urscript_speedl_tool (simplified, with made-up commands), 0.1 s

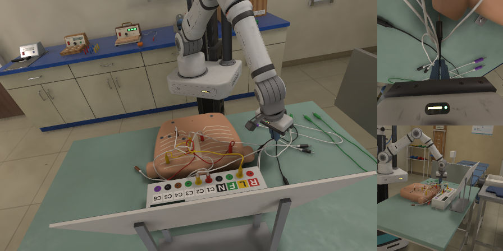R 240 527 553, 24 96 17, -55 -1 84, 3. Base. Camera 1374, -9 62 78, 99 14 0

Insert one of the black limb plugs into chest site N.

speedl(in_tool([-0.010, 0.012, -0.012, 0.13, 0.16, 0.67]), a=5)
rq_move(255)
set_base([0.000, 0.000, 0.00])
